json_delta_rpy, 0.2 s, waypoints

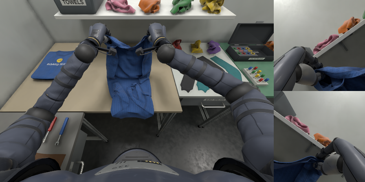R 691 -68 309, 78 11 -62, 61 9 78, 0, tips 16 39 125, 22 53 126, 9 52 128, -13 47 121, -28 49 109. L 692 152 308, 77 -12 -62, -61 9 -78, 0, tips 15 -37 125, 22 -52 126, 1 -50 126, -12 -47 122, -27 -49 109. Base. Head 0 54. Camera 123 0 597, 58 0 -81, 0 -100 0

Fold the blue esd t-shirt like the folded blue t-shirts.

{"right": {"position": {"x": 32.3, "y": 1.0, "z": -21.2}, "rotation": {"roll": 0.0, "pitch": -0.2, "yaw": 0.0}, "thumb": {"thumb_x": 3.2, "thumb_y": 37.5, "thumb_z": -19.7}, "index": {"index_x": -3.3, "index_y": -21.2, "index_z": -10.0}, "middle": {"middle_x": -4.2, "middle_y": -14.2, "middle_z": -7.6}, "ring": {"ring_x": 0.0, "ring_y": 0.4, "ring_z": 0.2}, "little": {"little_x": 0.1, "little_y": 0.0, "little_z": 0.0}}, "left": {"position": {"x": 32.3, "y": 1.0, "z": -20.2}, "rotation": {"roll": 0.0, "pitch": -0.3, "yaw": 0.0}, "thumb": {"thumb_x": 5.1, "thumb_y": -37.7, "thumb_z": -19.6}, "index": {"index_x": -3.2, "index_y": 22.7, "index_z": -10.9}, "middle": {"middle_x": 3.3, "middle_y": 11.3, "middle_z": -6.0}, "ring": {"ring_x": 0.1, "ring_y": -0.3, "ring_z": -0.1}, "little": {"little_x": -0.4, "little_y": -0.7, "little_z": 0.0}}, "base": {"forward": 0.1, "left": 0.0, "turn_left": 0.0}}
